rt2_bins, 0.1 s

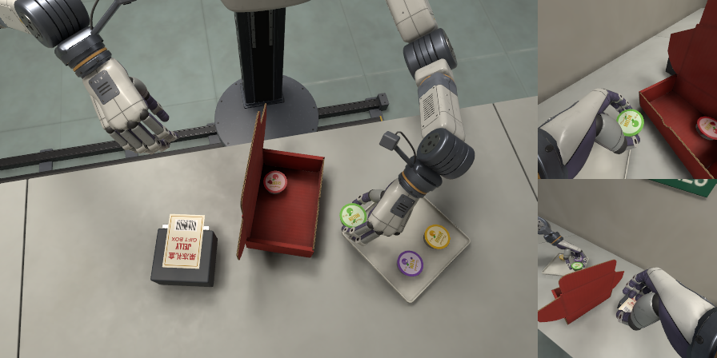R 521 -257 305, 6 39 -92, 98 17 14, 32, tips 15 23 124, 21 71 125, 4 70 125, -13 71 121, -27 73 109. L 682 70 101, -22 -41 -89, -88 48 0, 45, tips 15 -16 124, 24 -77 125, 6 -76 125, -10 -42 57, -22 -42 51. Base. Camera 873 -140 883, -36 6 -93, 18 98 -1

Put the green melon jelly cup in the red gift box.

0 128 128 128 128 128 128 168 128 128 128 128 128 128 128 128 128 128 128 128 128 128 128 121 112 130 129 128 119 175 128 128 128 128 128 128 128 128 128 128 128 128 128 128 128 128 128 128
